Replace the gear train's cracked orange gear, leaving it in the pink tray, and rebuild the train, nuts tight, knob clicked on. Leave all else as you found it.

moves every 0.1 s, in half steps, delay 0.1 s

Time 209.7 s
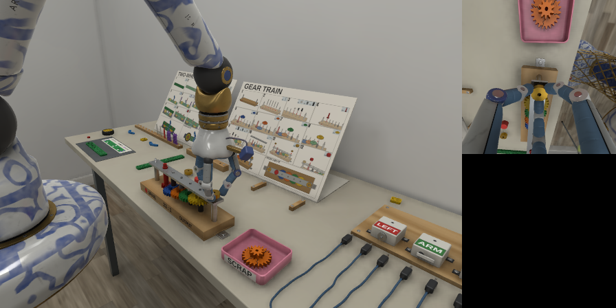C521 R493578393500600500402500481022t500481646i517509646m484509646e453458353

R500498500497610501500
R498498499499610502500
R498498499500610500500
R498498499498610499500
R498498499498610499500
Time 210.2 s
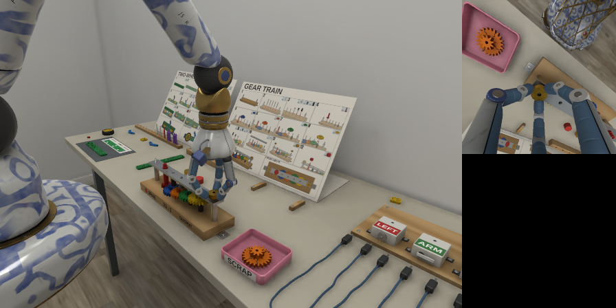C521 R493578393500600500434500575022t500481646i517509646m484509646e449456360

R500498500500610500500
R500498500500610500500
R500498500499610502500
R500498500499610502500
R500500500498610499500
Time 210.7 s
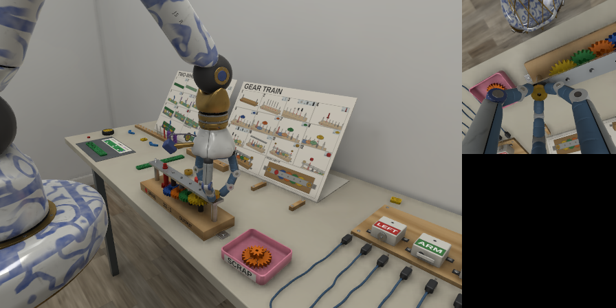C521 R493578393500600500532500595022t500481646i517509646m484509646e446455366

R500498500498610499500
R500498500500610500500
R500500500500610500500
R500498500498608499500
R500498500498608499500
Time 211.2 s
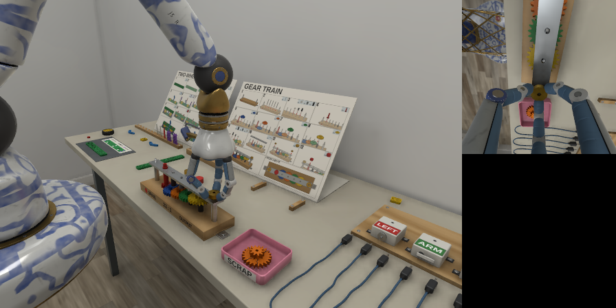C521 R493578393499600500598500520022t500481646i517509646m484509646e444455372

R500498500498610499500
R500498500498610499500
R500498500499610497500i485494493m512493494
R500498500499610497500
R501498498500610500500
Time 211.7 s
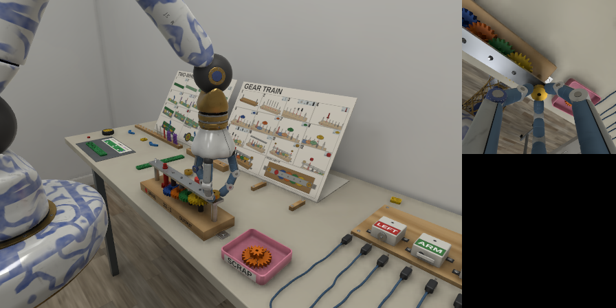C521 R493578393500600500567500426022t500481646i517509646m484509646e440456378

R501500498500610500500
R501498498498610499500
R500498500498610499500e489504522
R501498498498610499500
R501498498498610499500
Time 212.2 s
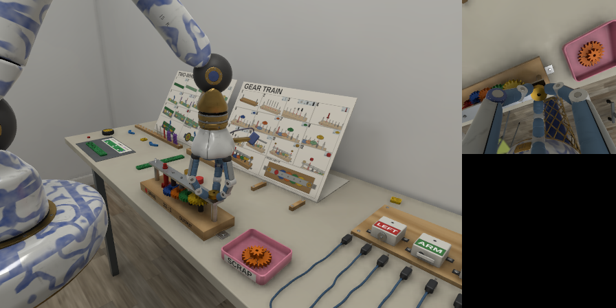C521 R493578393500600500469500405022t500481646i516509646m483508646e438457385

R500498500498610499500i487494493m514495493
R501498498500610500500
R501498498500584500500
R501498498498540499500
R501498498498510499500
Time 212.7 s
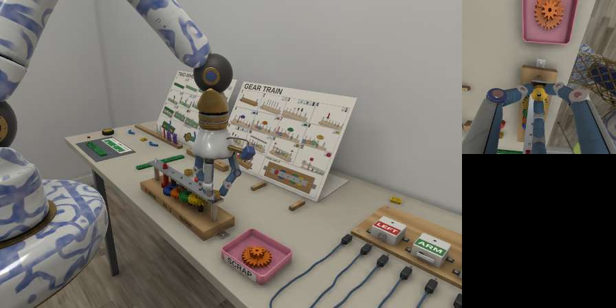C521 R493578393499600500404500472022t500481646i516510646m483509646e435459392

hold
hold
Rt500504498i493496497m508496497
R499496497500494500500t500499500i500499500m501500500
R499494497500482500500i501500500m499500500
R501496498500464500500t500499500i501501500m499501500
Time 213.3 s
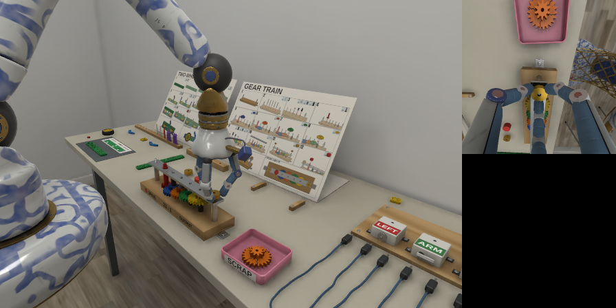C521 R493578393500600500403500475024t500481646i516510647m482509647e434459393

R500498500500434500500t500498499i502501499m499501499
R500500500502406501500t500497500i503501500m499502499
R500500500502394501500t500498500i502501500
R498500499500392500500i502501500
R497498501500392500500t500499500
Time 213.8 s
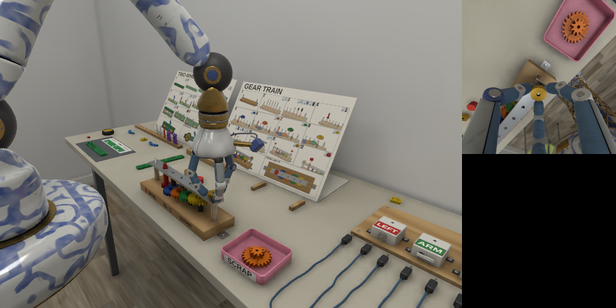C521 R493578393500600500440500420030t500478646i519511646m480511646e437457387

R500498500500392500500t500498501
R500500500501392503500i501500500
R500500500501392503500
R500500500502394501500
R500500500502394501500
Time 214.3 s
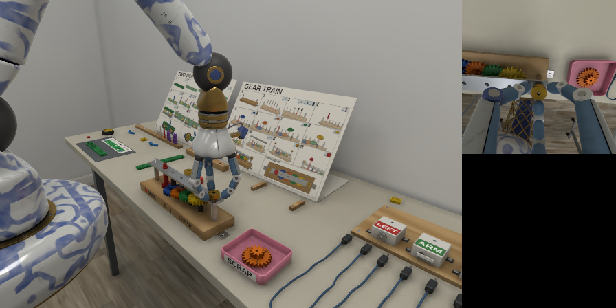C521 R493578393500600500537500407033t500476647i521512646m479512646e439456380

R500500500500392500500
R500500500500392500500
R500500500502394501500
R500500500502394501500
R500500500502392501500
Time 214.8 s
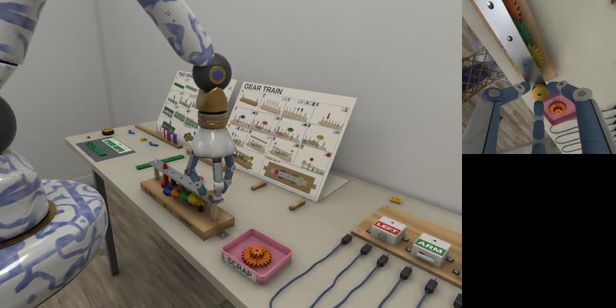C521 R493578393500600500599500483033t500475647i521512646m479512646e442455374

R500500500500392500500
R500500500500394500500
R500500500500392500500
R500500500502392501500
R500500500501394503500
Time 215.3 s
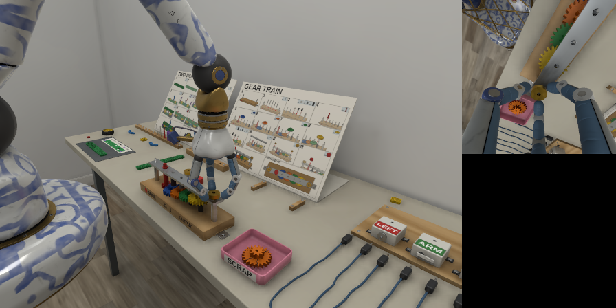C521 R493578393500600500566500575033t500475647i521512646m479512646e445455369

R500500500500394500500
R500500500500392500500
R498500499500392500500
R500500500500394500500
R500500500502394501500
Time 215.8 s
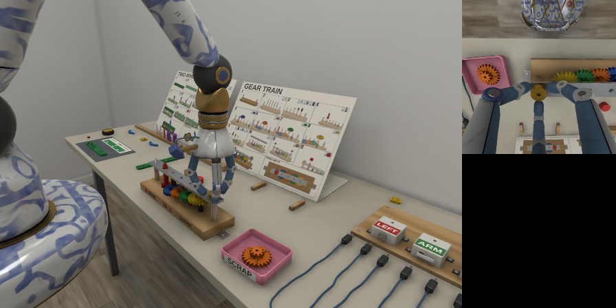C521 R493578393500600500470500595033t500475647i521512646m479512646e448455363

R500500500502392501500
R500500500501392498500
R500500500501392498500
R500498500500394500500
R500500500502394501500
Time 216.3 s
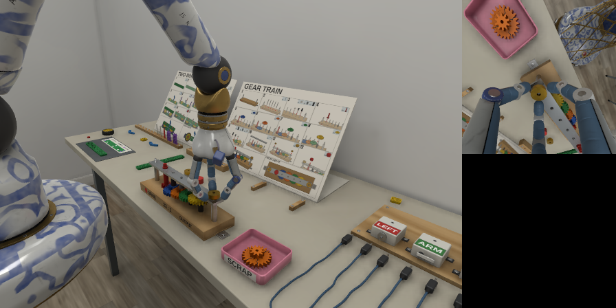C521 R493578393500600500403500525033t500475647i521512646m479512646e451457356

R500500500502392501500
R500500500500400500500
R500500500500438500500
hold
hold
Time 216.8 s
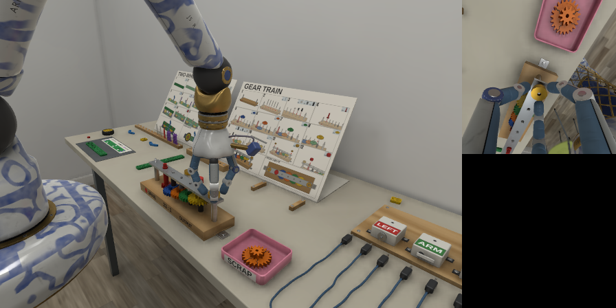C521 R493578393500600500419500441033t500475647i521512646m479512646e455459350

hold
R500500500500500500500t500505500i496498500m504498500
hold
Rt500506500i496498500m504498500
Rt500505500i501500500m504498500
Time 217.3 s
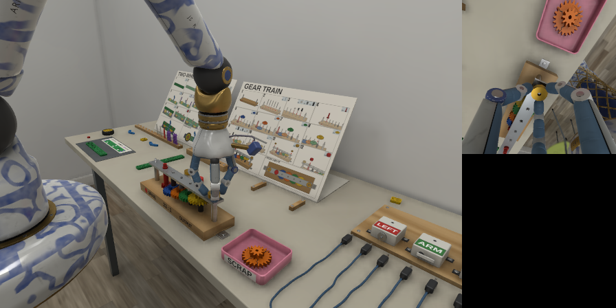C521 R493578393500600500420500440026t500480647i519511647m482510647e455459350

Rt500503499i497498499m503499499
Rt500505497i492495497m507496497
Rt500507496i489493495m509495495
Ri490494495
R500498500500524500500
R500498500500570500500
R500500500500600500500
R500500500500608500500t500508496i489495495m509494495
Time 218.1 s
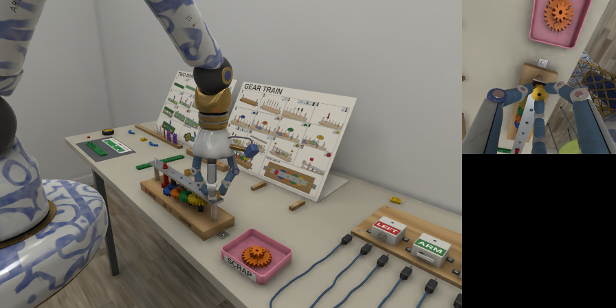C521 R493578393500600500408500461023t500481646i518509646m484510646e454458352

R500498500498610499500t500509496i487495494m510493495
R498498499498610499500t500510495i486494493m511492494
R498500499499610502500
R500498500499610502500
R500498500498610499500i487494494
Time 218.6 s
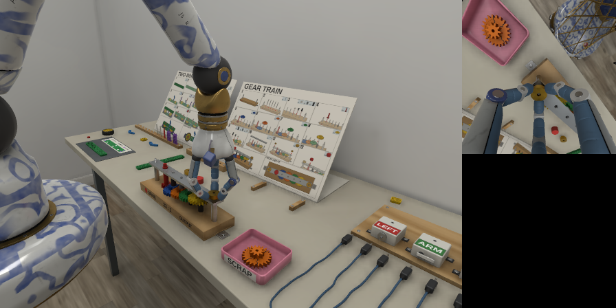C521 R493578393500600500414500551022t500481646i517510646m484509646e450456359

R500498500498610499500
R498498499500610500500
R498500499500610500500
R500500500500610500500
R500498500499610502500
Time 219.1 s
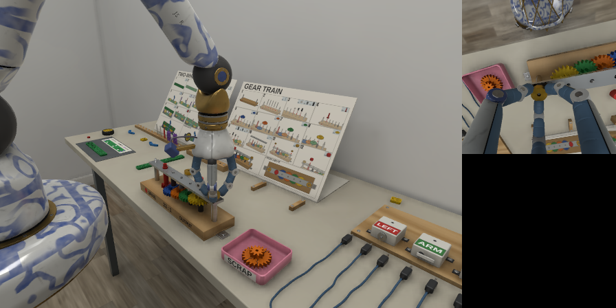C521 R493578393500600500512500599022t500481646i517510646m484509646e447455365

R500498500499610502500
R500500500498610499500
R498498499498610499500
R500498500500610500500
R500500500500610500500
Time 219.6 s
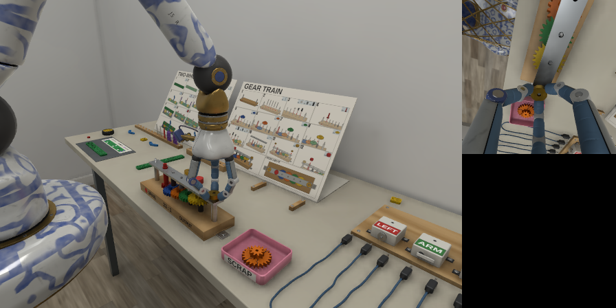C521 R493578393500600500592500540022t500481646i517510646m484509646e444455371

R500498500498610499500
R500498500498610499500
R500500500500610500500
R500498500500610500500
R500498500498610499500e491502515
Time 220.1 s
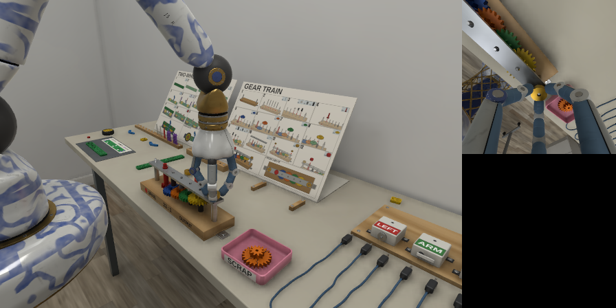C521 R493578393500600500580500440022t500481646i517510646m484509646e441456378

R500500500498610499500
R500498500500610500500
R500498500498610499500
R500498500498610499500
R500498500499596497500
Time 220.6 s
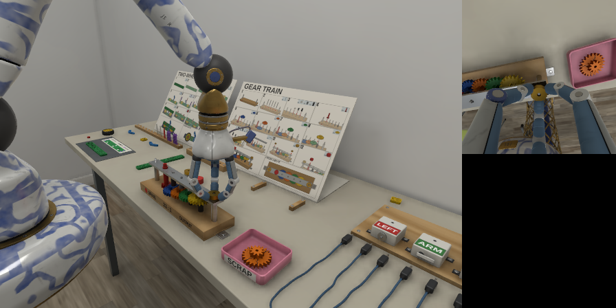C521 R493578393499600500489500401022t500481646i517510646m484509646e439457383

R501498498501572498500
R501498498500554500500
R500498500500548500500t500509497i488494495m510492495
R500498500498548499500t500510496i487494494m511491494
R501498498498548499500m510489494
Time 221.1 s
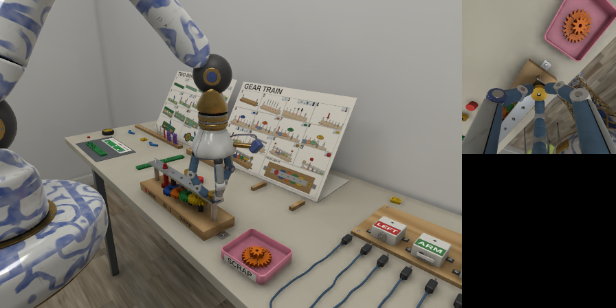C521 R493578393500600500429500430022t500482646i518509646m485511646e436458388

R501500498500548500500i486496493
R501498498500548500500m509488493
R501498498500540500500
R501500498500528500500
R500500500500496500500i486498494m508486493
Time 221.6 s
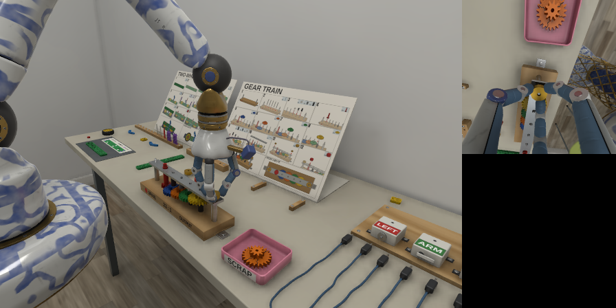C521 R493578393500600500407500463022t500481646i517508646m486512646e435459392

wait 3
Rm508485493
Rt500508497i489497496m508490495
R500498500t500503499i496499499m503495499
Rt500499500i501500500m500501500
R500498500i501500500m499500500
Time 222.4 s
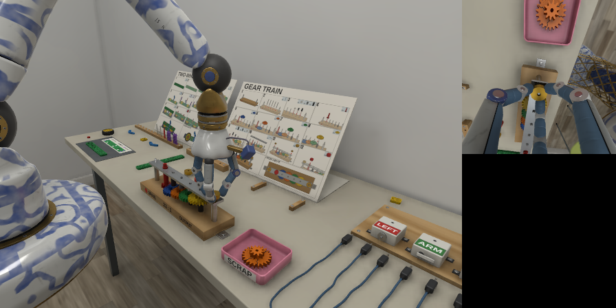C521 R493578393500600500407500464023t500481647i517509646m485512646e434459392

Rt500498499i501501499m498500499
R500498500i502501499m498500499
R500496500t500496500i503502500m496502500
R500484500
R500472500500498500500m497501500
R496472511500480500500t500498500i501501500m498500500
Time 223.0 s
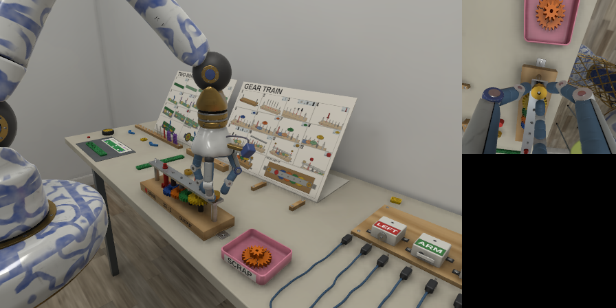C521 R493577393500600500407500464032t500476646i521511646m481514646e434458391

R490482529500458500500m498499500
R483490553500432500500i501501500
R478496568499410502500i501501501
R476498576499398502500m499500501
R474500580502396501500
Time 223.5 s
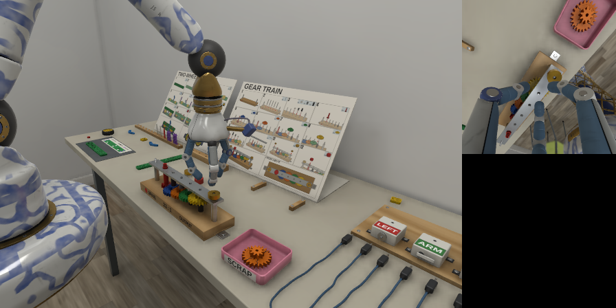C521 R489572404500600500435500424035t500474646i522512646m478513646e430456389

R472500579502396501500
R473500577502396501500
R474500580502396501500
R475500578502396501500
R475500578502396501500
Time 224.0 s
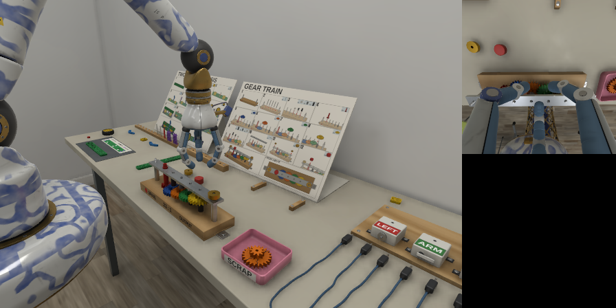C521 R482572425500600499529499404036t500474646i523513647m478513647e430458392

R474500580502396501500
R474500580502396501500
R475500578502396501500
R473506577501396503500
R474512575501396503500
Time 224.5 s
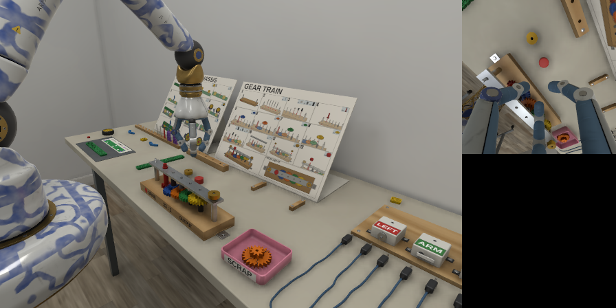C521 R475572447500600499596500472036t500474646i523513647m478513647e433462398

R478528568502396501500
R479546559503396502500
R485562545503396502500
R490572529502398501500
R495564513503414499500
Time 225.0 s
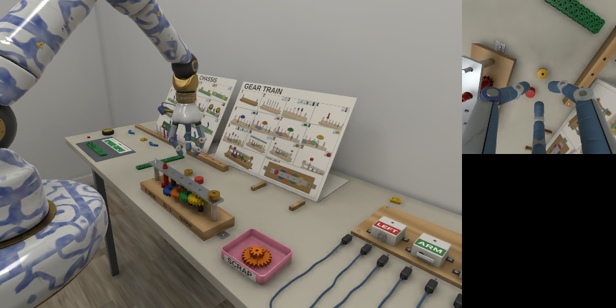C521 R470580463499600499582501557036t500474646i523513647m478513647e440472406

R497550505503436499500
R499528502502464501500
hold
R501500498500498500500
hold
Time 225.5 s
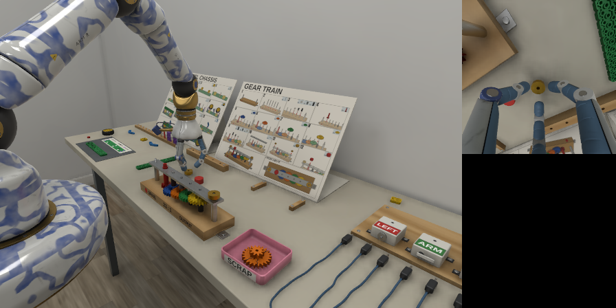C521 R469593467499600500535501594036t500474646i523513647m478513647e445479409

hold
R501512498
R502526497
R503526499
R501518498
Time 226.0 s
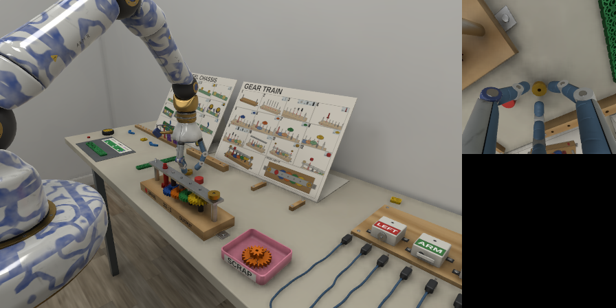C521 R469596466500600499535501594036t500474646i523513647m478513647e446480410

R500510500
hold
R500500500
hold
Rt500501501i498499500m502498500
Rt500507501i495497500m505497500
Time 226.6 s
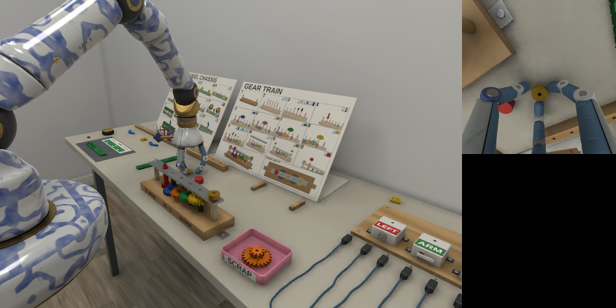C521 R469599466500600500535501594036t500474646i522513647m478513647e446482411

Rt500507500
Rt500506500i495497500m505497500
Rt500505500i495497500m505497500
Rt500504498i495497498m504498498
Rt500507496i491495495m508496495
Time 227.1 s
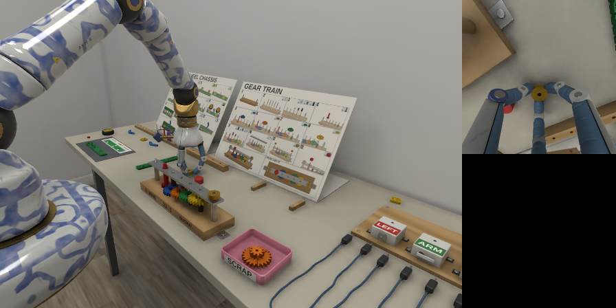C521 R469599466500600500535500594024t500481648i518510648m483510648e446482411

R500500500t500508496i490494494m509495495
R500496500
R500484500500490500500
R500468500500478500500m508495496
R498456499502450501500
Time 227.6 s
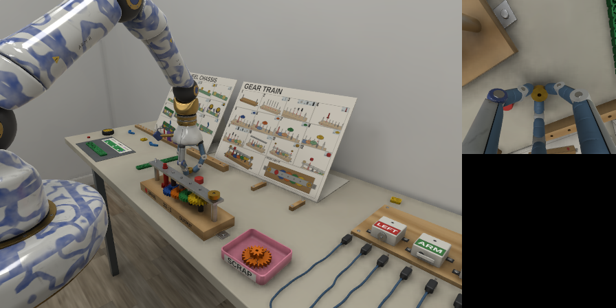C521 R469597466500600500532500595022t500481647i517510646m484509646e446481410

R498450499502420501500
R499448495500408500500t500509496i490493495m509495495
R495448492500406500500t500510495i489492494m511494494
R490450489500404500500t500511495i487491493m512493494
R487454487500404500500
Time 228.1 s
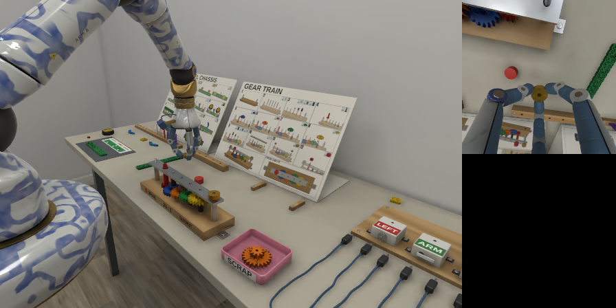C521 R468583465500600500455500589022t500482646i517510646m484509646e449475402

R482458483500404500500
R477464477499404502500
R471474471499404502500
R467484466499404502500
R463492464500404500500
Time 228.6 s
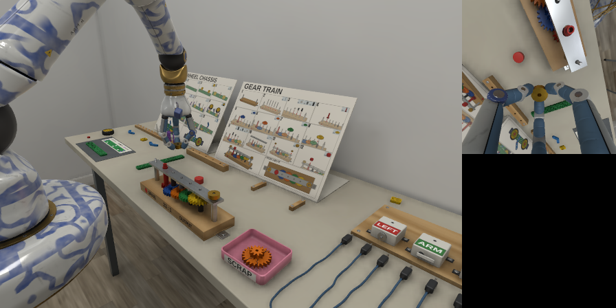C521 R462574459500600500402500518022t500482646i517510646m484509646e451468392

R463498464500404500500
R463500464499406502500
R465500465499406502500
R465498465502404501500
R463498464502406501500e517498468
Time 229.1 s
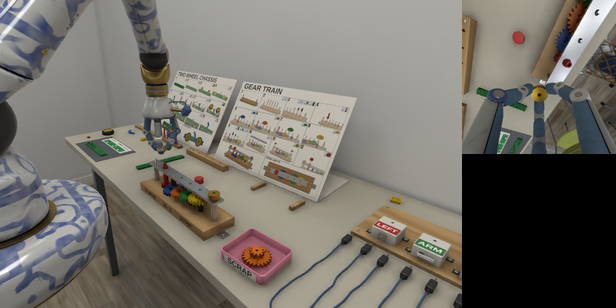C521 R452573449500600500425500434022t500482646i517510646m484509646e452464384

R467502469499416502500
R475504476499430502500
R486504485500456500500
hold
Rt500509496i489492494m508494496
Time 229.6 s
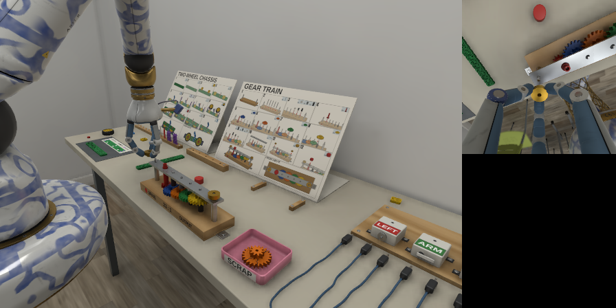C521 R445574442500600500478500403022t500482646i517510646m484509646e456464378

R500498500499502502500t500507497i491493495m506495497
R500498500
hold
R503502502m507496497
R508502502
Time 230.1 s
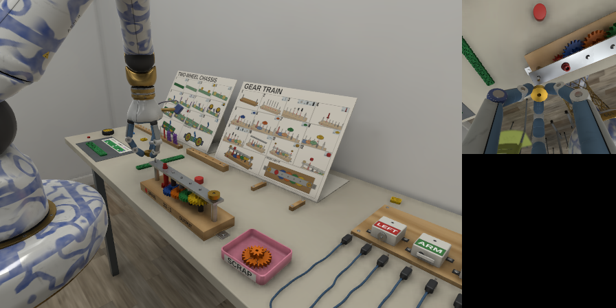C521 R445574443500600500477500403022t500481646i517510646m484509646e456464377

R510502503
R510502503
R509502505
R509500505
R508502502
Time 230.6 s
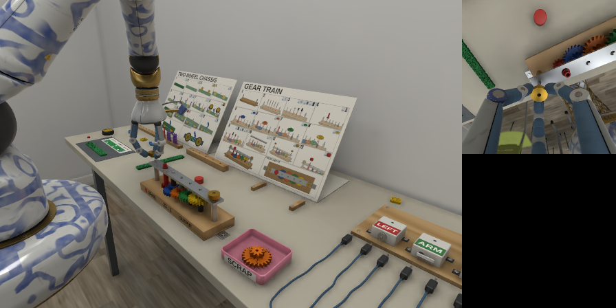C521 R448575444500600500477500403022t500481646i517510646m484509646e457466378

R506506501
R502508501
R500510500
R500510500
R500510500
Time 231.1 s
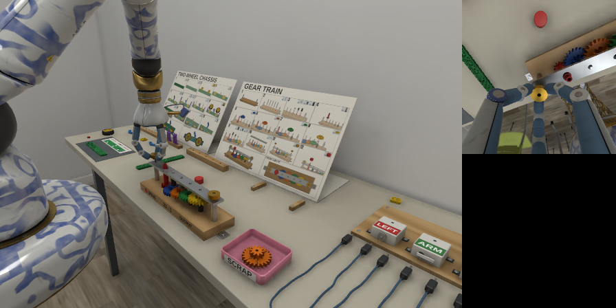C521 R448577444500600500477500403022t500481646i517510646m484509646e459467379

R500510500
R500508500
R500506500
Rt500509496i490491495m509494496
R500500500t500510496i489490494m510493495
hold
R500500500
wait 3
R500500500500546500500t500508497i492493496m507496497
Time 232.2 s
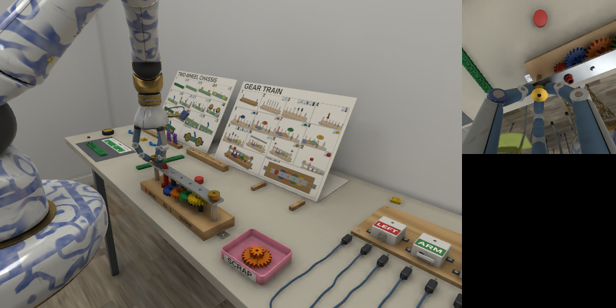C521 R449578444500600500477500403022t500482646i517510646m484509646e459468380

R500502500500592500500
R500502500498608499500i491493495m507495496
R500500500498610499500t500510496i489493495m508493496
R500500500500610500500t500511495i487492494m509493495
R499502497500610500500i486492493m509492495
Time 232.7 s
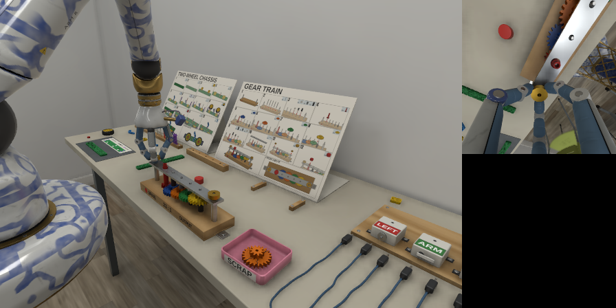C521 R449578444500600500416500445022t500481646i518509646m485509646e451463383

R499502497497610501500t500512495
R498502499497610501500m510493495
R498502499500610500500i488492494
R499500497500610500500
R498502499499610502500
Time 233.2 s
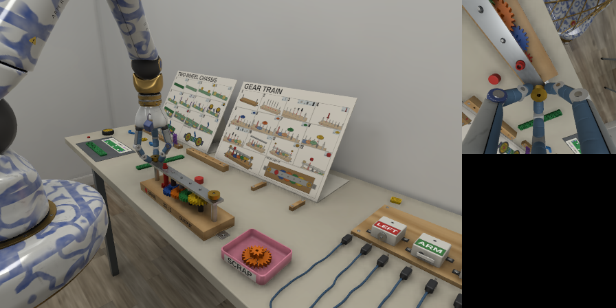C521 R449578444500600500411500545022t500481647i517509646m484508646e442460386

R497502498497610501500
R497502498498610499500
R497502498500610500500
R497502498500610500500
R497502498499610502500
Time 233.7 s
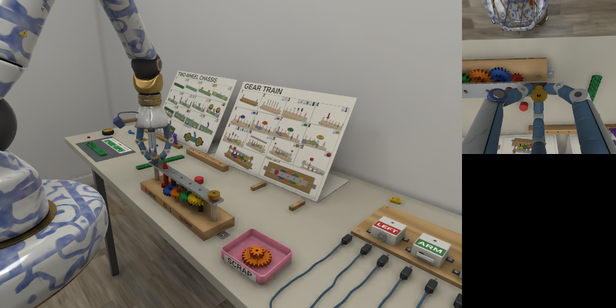C521 R449578444500600500494500600022t500482646i516509646m483509646e434458389

R497502501499610502500
R497502501498610499500
R497502501498610499500
R497502501500608500500
R497502501500608500500
